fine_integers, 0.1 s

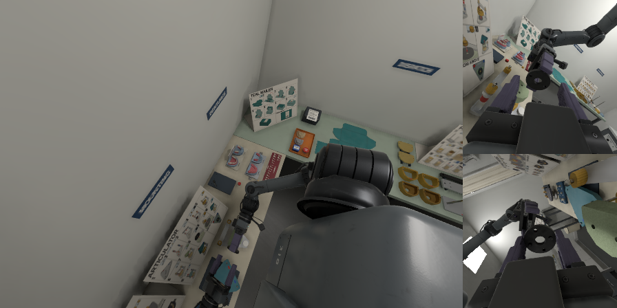R 160 -29 191, -3 99 -16, -15 -16 -98, 56. L 166 38 203, 0 -100 -1, -86 0 50, 72. Base. Camera 188 -58 1019, 21 -43 -88, -90 -43 0
15984,-2882,19052,-17309,1053,1329,5632,16610,3768,20262,14198,-8135,8114,7185,0,0,0

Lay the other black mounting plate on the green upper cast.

16571,-1500,19999,-15940,1336,1415,4634,16566,3748,20279,14127,-8198,8117,7185,-13,-17,2
